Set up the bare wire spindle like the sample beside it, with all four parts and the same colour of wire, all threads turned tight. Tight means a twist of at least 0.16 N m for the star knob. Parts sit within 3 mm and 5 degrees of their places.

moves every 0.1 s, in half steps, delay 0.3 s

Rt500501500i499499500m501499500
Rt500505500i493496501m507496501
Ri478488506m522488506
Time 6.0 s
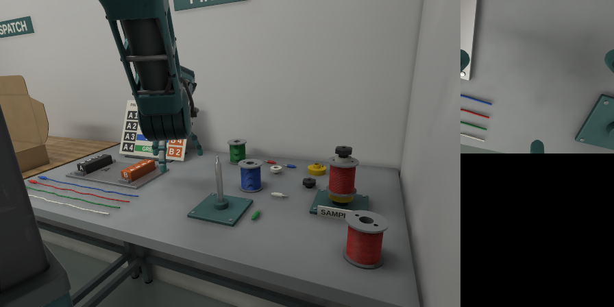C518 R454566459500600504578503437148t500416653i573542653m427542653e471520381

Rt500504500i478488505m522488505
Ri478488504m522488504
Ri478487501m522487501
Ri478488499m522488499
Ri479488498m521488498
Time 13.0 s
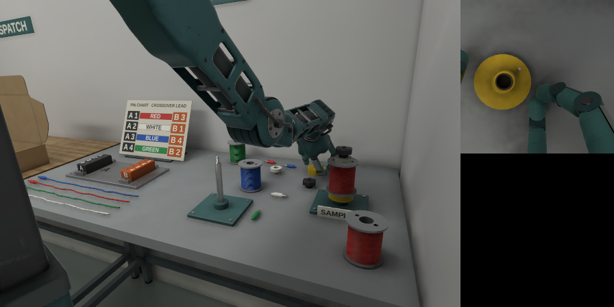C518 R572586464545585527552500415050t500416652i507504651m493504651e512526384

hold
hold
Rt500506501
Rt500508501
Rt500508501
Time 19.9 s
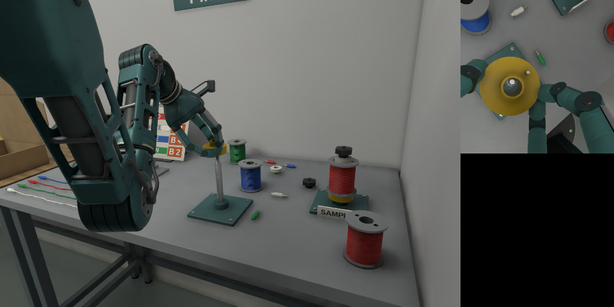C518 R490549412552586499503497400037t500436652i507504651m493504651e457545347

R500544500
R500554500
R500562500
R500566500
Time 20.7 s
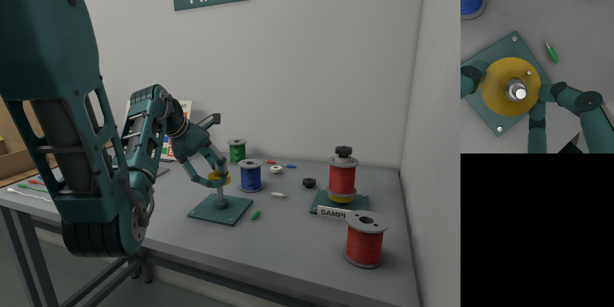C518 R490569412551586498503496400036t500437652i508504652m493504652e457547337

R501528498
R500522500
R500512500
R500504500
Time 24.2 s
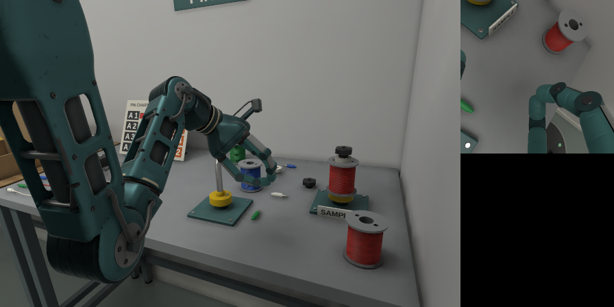C518 R519557385567572479474496404051t500413651i507504651m494503651e457548327

R559520449497516485500
R540516464499510488500
R520508483501506494500
hold
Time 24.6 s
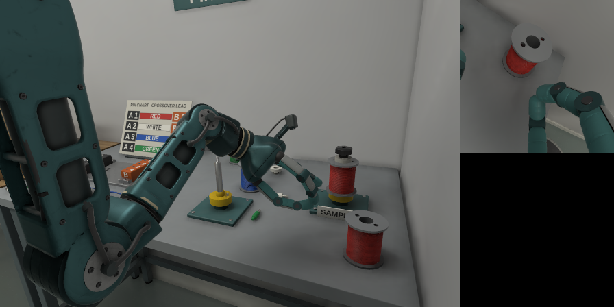C518 R536562369571561465457498410051t500413651i507504651m494503651e455549321

R500500500
hold
R503504499
R508518497
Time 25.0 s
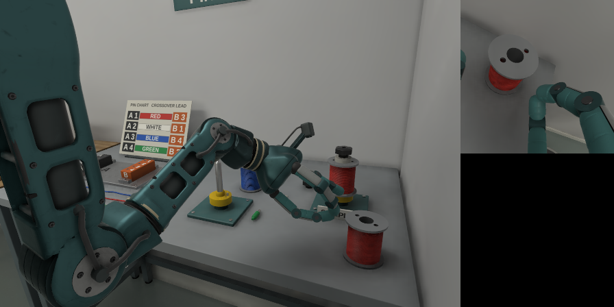C518 R541564365572557461452500412051t500413651i507504651m494503651e454549320

R516534495
R525548490
R529552488
R529548488
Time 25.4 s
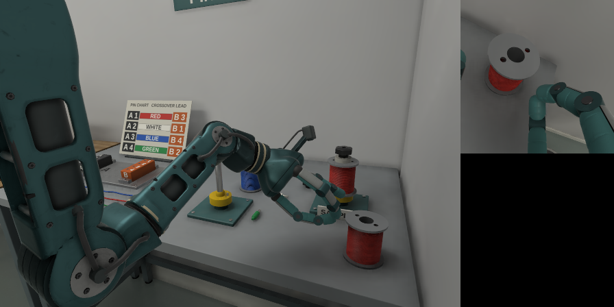C518 R543567364572557461452500412051t500413651i507504651m494503651e453549320

R529540488500498500500
R529534488
R527530487
R524522492
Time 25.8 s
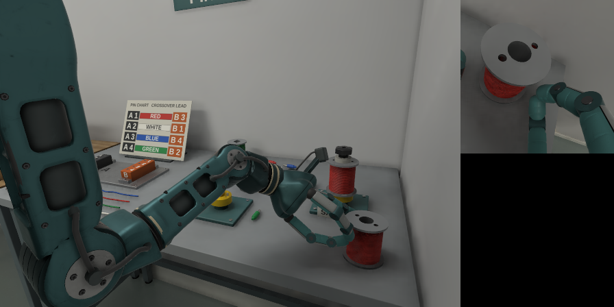C518 R548576362572557461452500412051t500413651i507504651m494503651e453549320

R519514498
R513506502
hold
hold
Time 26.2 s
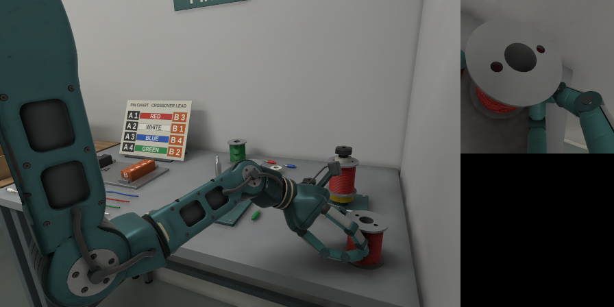C518 R554582360572557461453500412051t500413651i507504651m494503651e455549322

hold
Rt500506502
hold
Rt500506501
Rt500505501
Rt500505500
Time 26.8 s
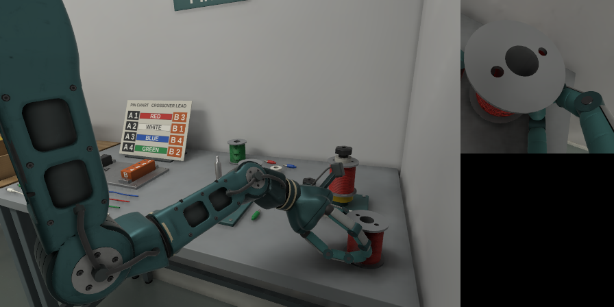C518 R555582360572557461453500412051t500414652i507504651m494503651e455549322

Rt500506501
Rt500505500
Rt500506500
Rt500506500
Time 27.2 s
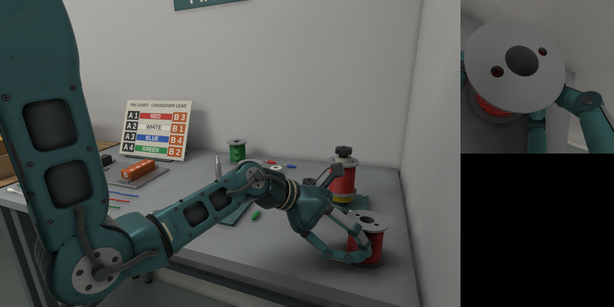C518 R555582360572557461453500412046t500422653i507504651m494503651e455549322

Rt500506500
Rt500507500
Rt500508500
Rt500508500
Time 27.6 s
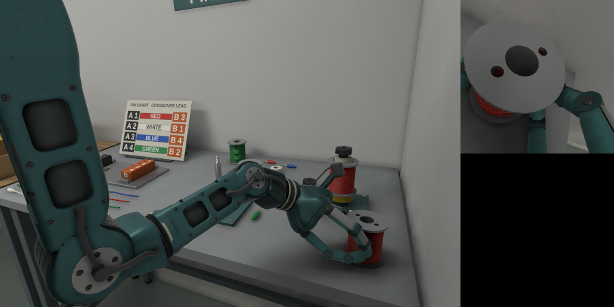C518 R555582360572557461453500412040t500430654i507504651m494503651e455549322

Rt500510500
Rt500511500
Rt500513500
R500498500t500516500
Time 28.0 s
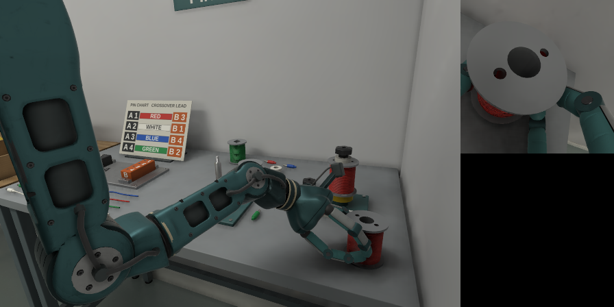C518 R555582360572557461453500412039t500432653i507504651m494504651e455549322

R500484500t500518501
R500468500t500518500
R500448500500500500500m505497497
R500436500
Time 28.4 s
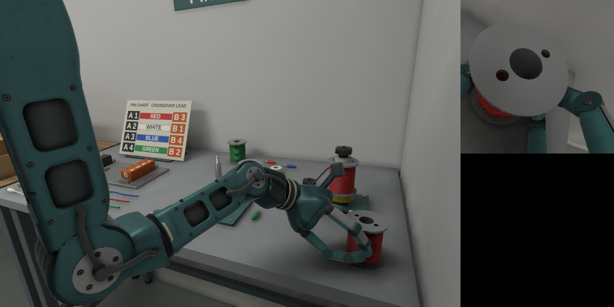C518 R555582360572558461453500412038t500434652i507504651m493504652e456549323

R500440500
R500456500
R500478500
R500490500
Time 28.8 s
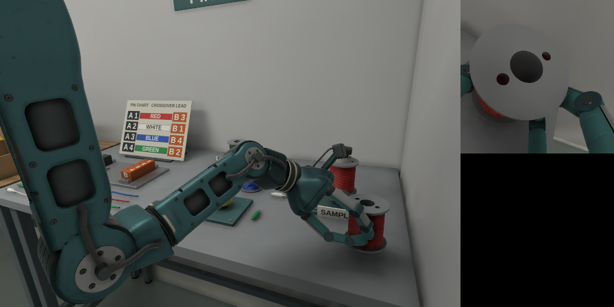C518 R555570360572558461453500412038t500434652i507504651m493504652e456549323

hold
hold
R486490511501496498500
R470480523501490498500
R451468540500484500500
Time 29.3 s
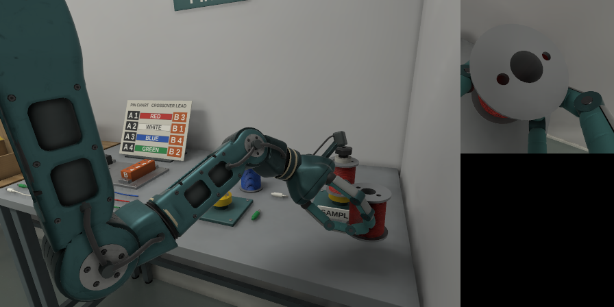C518 R555568360572558461453499412038t500434652i507504651m493504652e457549324

R435460548500478500500
R426452557500474500500
R423450560500474500500
R422448561500472500500
